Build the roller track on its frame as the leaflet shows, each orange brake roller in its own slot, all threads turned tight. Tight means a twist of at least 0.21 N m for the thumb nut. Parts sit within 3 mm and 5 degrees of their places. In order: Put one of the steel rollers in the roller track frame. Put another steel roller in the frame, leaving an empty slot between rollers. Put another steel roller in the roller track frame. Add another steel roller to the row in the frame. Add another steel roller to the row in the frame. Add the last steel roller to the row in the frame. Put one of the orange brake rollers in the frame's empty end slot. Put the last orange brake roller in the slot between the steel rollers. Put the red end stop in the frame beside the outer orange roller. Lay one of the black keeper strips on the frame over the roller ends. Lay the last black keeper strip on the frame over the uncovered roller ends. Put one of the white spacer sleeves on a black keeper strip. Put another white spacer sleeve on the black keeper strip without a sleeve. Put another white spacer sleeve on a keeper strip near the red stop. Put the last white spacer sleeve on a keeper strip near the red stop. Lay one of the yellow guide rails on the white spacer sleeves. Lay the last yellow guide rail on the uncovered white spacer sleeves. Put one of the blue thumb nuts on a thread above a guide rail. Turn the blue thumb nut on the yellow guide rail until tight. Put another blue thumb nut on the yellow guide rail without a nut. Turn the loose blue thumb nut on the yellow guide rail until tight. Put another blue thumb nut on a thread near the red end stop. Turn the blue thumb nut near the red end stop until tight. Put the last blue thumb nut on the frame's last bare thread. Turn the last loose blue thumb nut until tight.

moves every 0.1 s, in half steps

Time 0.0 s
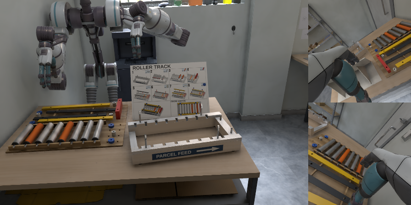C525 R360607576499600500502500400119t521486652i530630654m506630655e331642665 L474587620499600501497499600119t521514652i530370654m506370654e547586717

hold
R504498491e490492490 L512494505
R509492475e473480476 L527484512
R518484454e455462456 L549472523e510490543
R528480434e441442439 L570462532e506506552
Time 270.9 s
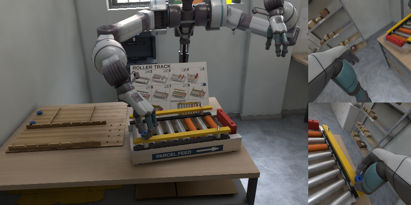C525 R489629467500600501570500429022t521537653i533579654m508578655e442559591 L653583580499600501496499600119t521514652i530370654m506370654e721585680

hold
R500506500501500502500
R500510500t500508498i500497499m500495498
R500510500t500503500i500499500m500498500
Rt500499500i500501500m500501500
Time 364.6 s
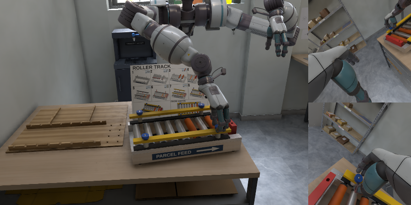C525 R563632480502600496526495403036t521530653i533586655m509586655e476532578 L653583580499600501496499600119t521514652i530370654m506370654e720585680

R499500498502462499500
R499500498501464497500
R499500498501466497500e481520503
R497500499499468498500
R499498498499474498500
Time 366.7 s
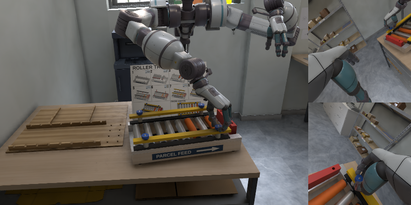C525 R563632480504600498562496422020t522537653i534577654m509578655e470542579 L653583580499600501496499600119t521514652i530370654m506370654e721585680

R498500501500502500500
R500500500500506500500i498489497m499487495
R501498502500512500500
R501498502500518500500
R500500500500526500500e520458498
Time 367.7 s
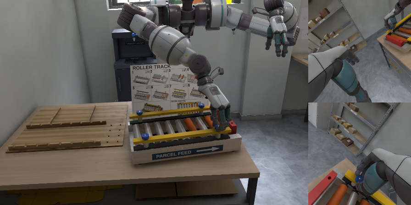C525 R564632480503600497529496404018t516538652i534575654m509578655e474534578 L653583580499600501496499600119t521514652i530370654m506370654e721585680

R498500501500518500500t511532488
Ri497487495
hold
hold
Rt507516496i498493498m500489496
Rt500499500i500499500m500499500
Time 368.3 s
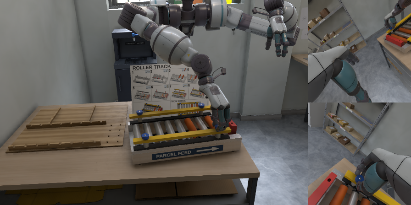C525 R564632480503600496524495403019t515538652i534575654m509579655e475533578 L653583580499600501496499600119t521514652i530370654m506370654e720585680

Ri500501500m500501500
hold
Rt501500500i500501500
Rt501499500m500500499
Rt501495500i500504499m500504499
Rt504491501i499509500m500508499
Rt504494501i499511500m500506500
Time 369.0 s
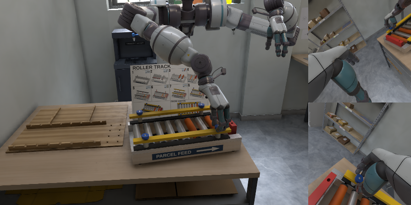C525 R563632480503600496523496403031t516532652i534581654m509585655e475533578 L653583580499600501496499600119t521514652i530370654m506370654e720585680

Rt504497501i499506501
Ri500501500m500499500
Rt502500500i500499500
R500490500
R500474500
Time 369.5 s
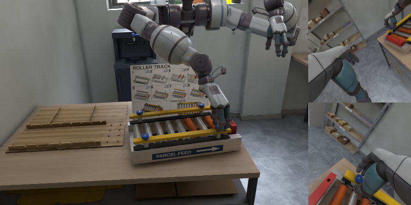C525 R563631480503600496523496403038t521529653i534587654m509587655e475533578 L653583580499600501496499600119t521514652i530370654m506370654e720585680

R500450504t501497500i500503500m500504500
R501428513t500493500i500507500m500507500e487454509
R499412523t500490500i500510500m500510500e481440515
R499404532t500489500i500511500m500511500e476438518
R498402538t500489500i500511500m500511500e473438522
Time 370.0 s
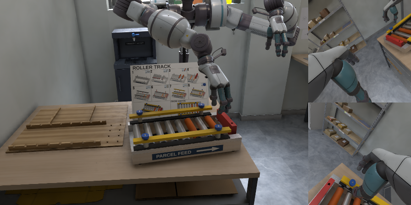C525 R563610485503600495523495403061t521517653i534599654m509599655e470521581 L653583580499600501496499600119t521514652i530370654m506370654e720585680

R499402539503500501500t500489500i500511500m500511500e474440523
R501396538t500492500e475442525
R499402539e476444527
R500400537e479444528
R500404537e481446528
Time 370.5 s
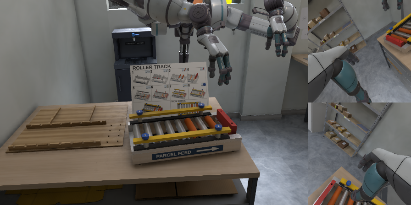C525 R563583495503600496523495403079t521508653i534608654m509608655e464505588 L653583580499600501496499600119t521514652i530370654m506370654e721585680

R499420532e483458523
R500432525e492466518
R500468516e494484510
R500486504
hold
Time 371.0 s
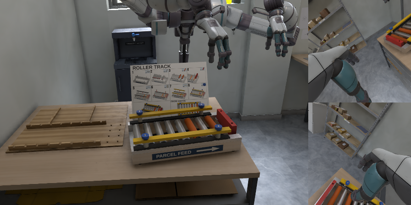C525 R563572500503600496523496403080t521508653i534608654m509608655e461498593 L653583580499600500496500600119t521514652i530370654m506370654e720585680

hold
hold
hold
hold
R500500500
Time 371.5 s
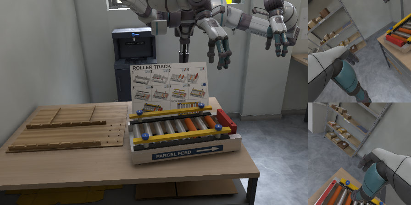C525 R563572500503600496523496403080t521508653i534608654m509608655e461498592 L653583580499600501496499600119t521514652i530370654m506370654e720585680

hold
hold
hold
hold
hold
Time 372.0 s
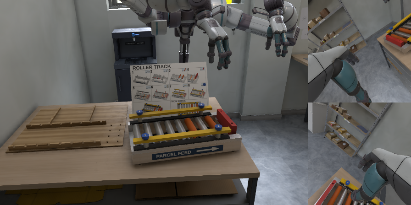C525 R563572500503600496523496403080t521508653i534608654m509608655e461498592 L653583580499600501496499600119t521514652i530370654m506370654e720585680

hold
hold
hold
hold
hold
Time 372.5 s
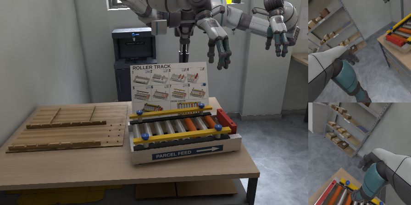C525 R563572500503600496523496403080t521508653i534608654m509608655e461498592 L653583580499600501496499600119t521514652i530370654m506370654e720585680

done
